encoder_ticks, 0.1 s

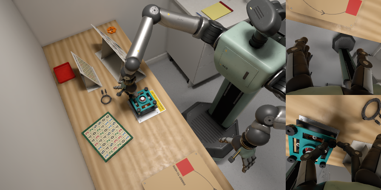R joints 120 40 -132 90 -70 20 -151, 580 -335 122, 1 -4 -100, 28 -96 5, 23, tips 0 -24 146, 23 104 128, 0 17 147, -23 104 128. L joints 151 47 -132 120 -78 36 -118, 439 282 278, 0 0 -100, 0 -100 0, 126, tips 0 76 145, 23 -74 147, 0 -74 147, -23 -74 147. Torso joints 697. Base. Camera 888 263 1222, -29 -43 -86, -80 61 -4
3409,2506,550,3072,1253,2274,328,23,0,-24,146,23,104,128,0,17,147,-23,104,128,3763,2585,548,3413,1162,2458,704,126,0,76,145,23,-74,147,0,-74,147,-23,-74,147,697,0,0,2048

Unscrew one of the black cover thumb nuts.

3378,2512,602,3046,1202,2268,629,25,0,-25,146,23,104,128,0,19,147,-23,104,128,3763,2585,548,3412,1162,2458,704,126,0,76,145,23,-74,147,0,-74,147,-23,-74,147,697,0,0,2048
